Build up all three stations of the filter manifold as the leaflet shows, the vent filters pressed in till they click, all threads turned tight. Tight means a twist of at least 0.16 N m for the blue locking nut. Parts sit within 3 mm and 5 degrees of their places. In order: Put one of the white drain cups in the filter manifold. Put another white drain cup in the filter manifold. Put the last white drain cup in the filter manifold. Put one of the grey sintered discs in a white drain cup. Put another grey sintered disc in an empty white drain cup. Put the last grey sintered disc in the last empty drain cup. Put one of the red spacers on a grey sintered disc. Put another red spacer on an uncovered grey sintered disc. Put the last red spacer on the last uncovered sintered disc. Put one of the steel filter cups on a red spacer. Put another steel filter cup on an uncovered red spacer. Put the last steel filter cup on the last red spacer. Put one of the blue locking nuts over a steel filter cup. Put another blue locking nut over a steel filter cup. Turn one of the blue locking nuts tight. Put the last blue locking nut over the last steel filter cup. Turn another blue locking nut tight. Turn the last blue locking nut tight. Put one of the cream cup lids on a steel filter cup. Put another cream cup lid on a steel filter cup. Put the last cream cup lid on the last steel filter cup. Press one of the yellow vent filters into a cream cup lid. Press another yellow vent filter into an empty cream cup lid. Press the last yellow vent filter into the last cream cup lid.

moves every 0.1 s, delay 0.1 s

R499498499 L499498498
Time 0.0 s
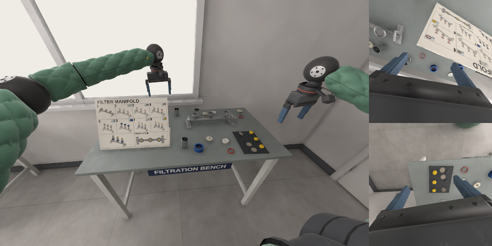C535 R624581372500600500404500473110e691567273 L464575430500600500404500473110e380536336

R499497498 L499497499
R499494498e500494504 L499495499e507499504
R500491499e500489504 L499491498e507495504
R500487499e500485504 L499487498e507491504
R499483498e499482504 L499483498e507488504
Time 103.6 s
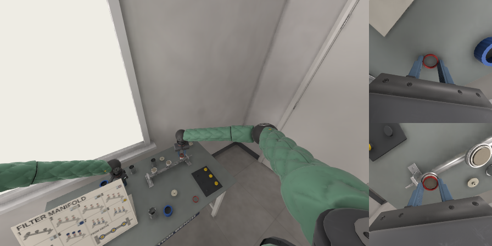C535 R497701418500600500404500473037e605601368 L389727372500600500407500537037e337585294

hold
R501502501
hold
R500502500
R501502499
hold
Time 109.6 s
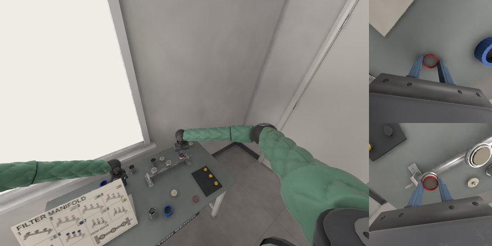C535 R496701418500600500404500473037e605601368 L388727372500600500407500537037e337585294

R504503498
R503503499
R502503500
R501503501
hold
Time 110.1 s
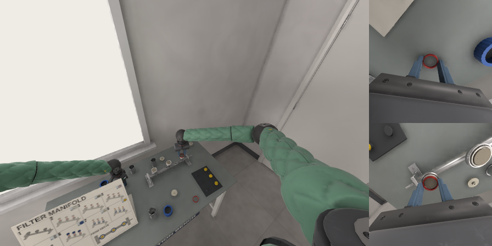C535 R497701419500600500404500473037e605601368 L388727372500600500407500537037e337585294

R500503500
R500503499
hold
hold
hold
hold
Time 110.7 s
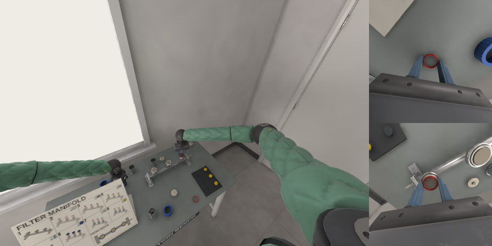C535 R496701419500600500404500473037e605602368 L388727372500600500407500537037e337585294

hold
R501496498
R502489497e497496503
R501485498e497494503
R501486498e496495503
R501491498e494500502
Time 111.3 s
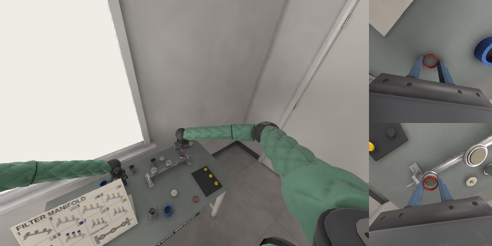C535 R497698418500600500404500473037e606599368 L388727371500600500407500537037e337585293

hold
hold
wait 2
R500503499
R500507499
R500509499
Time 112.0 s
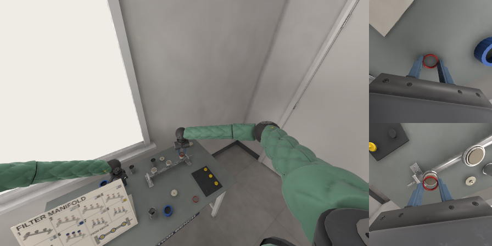C535 R497698417500600500404500473037e606600368 L388727371500600500407500537037e337585294

R501508499
R501506499
R501504499
hold
hold
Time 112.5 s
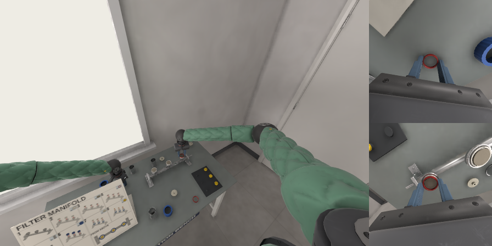C535 R497701418500600500404500473037e605601368 L388727371500600500407500537037e337585294

hold
R500500499
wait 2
R501500499500500500513 L501491499500499500500
R501499499 L502481500500497500500
L507466502501493500500
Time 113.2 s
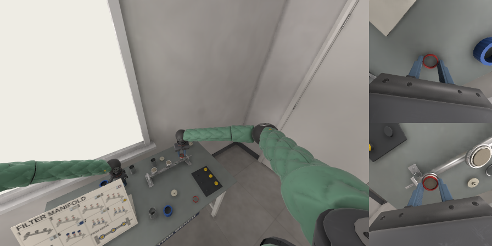C535 R497701418500600500404500473041e605601368 L389723372500600500406500535037e336583293

R501497499 L515456504500490500500e500482506
R501491498 L526455510500488500500
R502487496500500500506 L537462514500487500500
R506489485 L546473516499486500500
R510494473e511498496 L550481518499487500500
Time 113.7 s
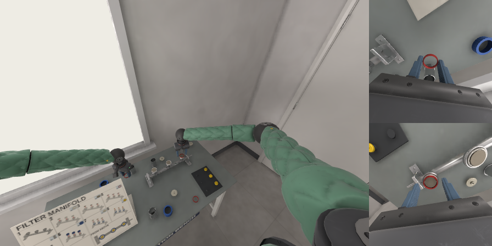C535 R497698416500600500404500473056e607600368 L402704377500600500401500515037e336574295

R515502461e516501493 L553487519500487500500
R516508454e518506490 L552490518501487500500
R518512450e519508488 L553489516501487500500
R517512449e518509487 L553486512500487500500
R516511449e515509488 L548485503500488500500
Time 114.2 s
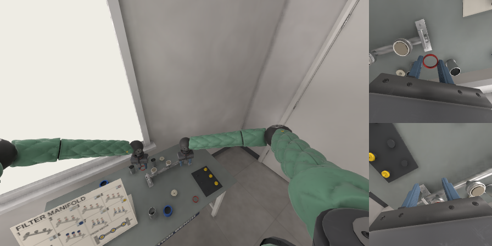C535 R505701393500600501404500473056e618600362 L430698387500600500401500490037e349575311

R516513449e516510487 L540485495500489500500
R516512449e515510487 L527494492500492500500
R516512449e514510487 L515504493500494500500
R515512451e513510487 L505507496
R515514451e513510487 L501505498
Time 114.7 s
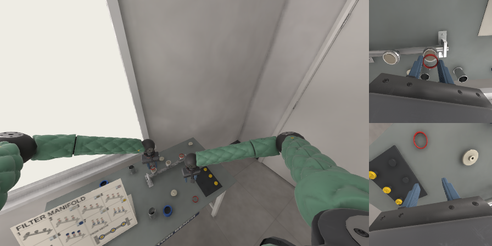C535 R514710364500600500404500473056e630605353 L445696385500600500403499474037e358577319

R514516455e510511488 L499502499500499500500
R513517462e507512489
R509516472e503511492
R504513484e499508497
R501509492
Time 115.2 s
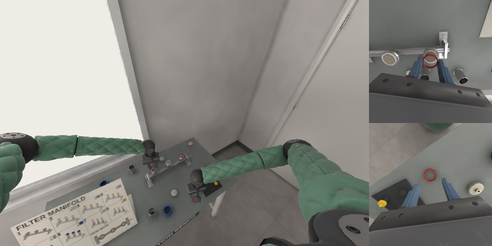C535 R520718347500600500404500473056e635610347 L445696386499600500404499473037e358577320

R500504497
hold
hold
R500499498
hold
R499499499
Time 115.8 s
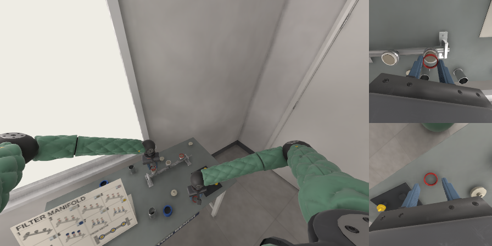C535 R521720346500600500404500473056e635611346 L446696386500600500404499473037e358577319

hold
hold
hold
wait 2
R498499498 L499498498
L498498498
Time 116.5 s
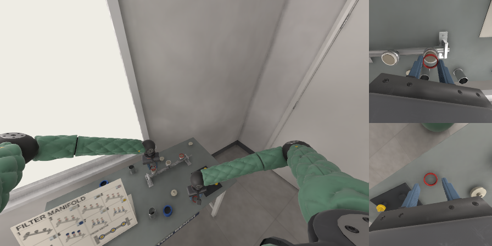C535 R520720346500600500404500473056e635611347 L445696386500600500404499473037e358577319

L498499498
hold
hold
R500502499 L500503498
R500507499 L501508498
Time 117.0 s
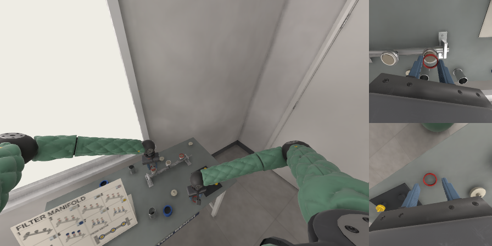C535 R520720346500600500404500473056e634612347 L445696385500600500404499473037e358578319

R500511499 L500511498
R500512499 L500510499
R500508499 L500507499501500499500
R500505499500500500460 L499504499
R500501499500501500460
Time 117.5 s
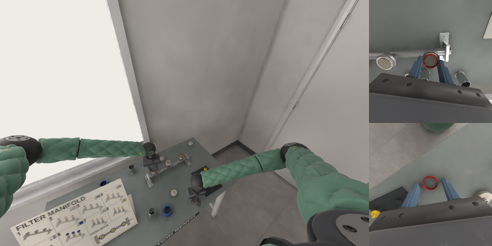C535 R520726346500600500404500473056e633615346 L446702385500600500404500473037e359581319

R499500499500501500460
R499499499500501500490
R499499499500500500490
R500499499500500500490
hold
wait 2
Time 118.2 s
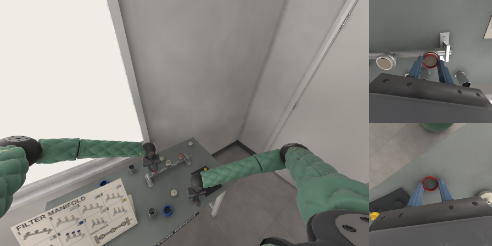C535 R520726347500600500403500474037e633615346 L445702386500600500404500473037e359581320

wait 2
R499492499 L499500498500500500513
R496485502e497493506
R488478512e490491512 L499499499
R478474522e483491517 L499496499
R472475529e476493520 L499492499
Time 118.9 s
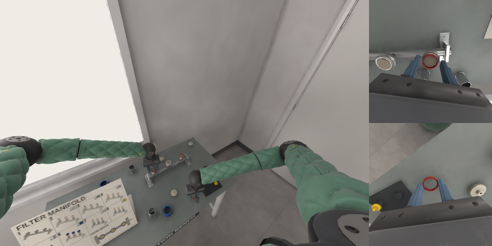C535 R517720350500600500403500474037e632612348 L445702385500600500404500473050e359581319

R468477534e472495521 L497487499500500500507
R467478535e470495521 L488486501
R467479534501499500500e469496520 L478488504
R467479535e468495520 L466494507
R468480534e468495519 L456500509e489499490
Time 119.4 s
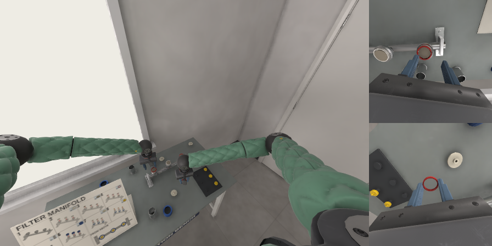C535 R500708369500600500404500473037e619609358 L439697387500600500404500473057e356577317

R467478535e467494518 L452503510
R467478535e465494517 L451505511
R468479535e464495516 L451506511
R468480535e464497514 L453506511
R470484532e464497513 L458509509
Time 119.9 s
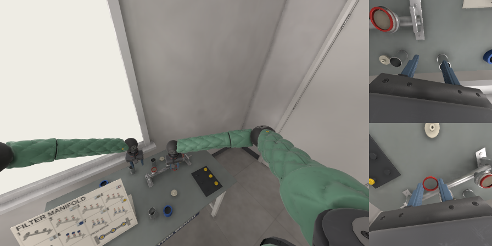C535 R482697389500600500404500473037e603604367 L413700393500600500404500473057e348576309

R474489528e466498511 L465511507
R481496521e472502507 L477511504
R489502513e479505503 L488510502
R495504506 L496506501
R500503501 L499503500
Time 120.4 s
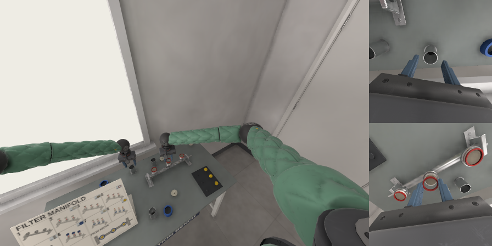C535 R472695401500600500404500473037e591603371 L399706396501600500404500473057e346579305

hold
hold
hold
hold
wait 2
L502498499
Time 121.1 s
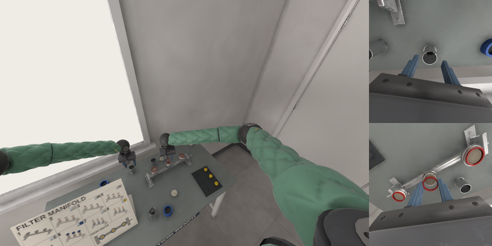C535 R471696401500600500404500473037e590604371 L399707397500600500404500473057e345580305

R502499500 L503498500
R503499500 L503498500
hold
hold
hold
R500503499 L501505499
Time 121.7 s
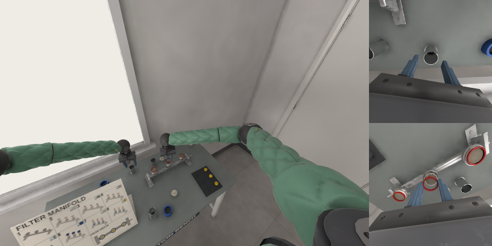C535 R472696401500600500404500473037e590604371 L399707397500600500404500473057e346580306

R499508499 L501513499
R500511498 L501521498
R500510499 L501524499
R500507500 L501518499
R501503499 L500510499501500500460
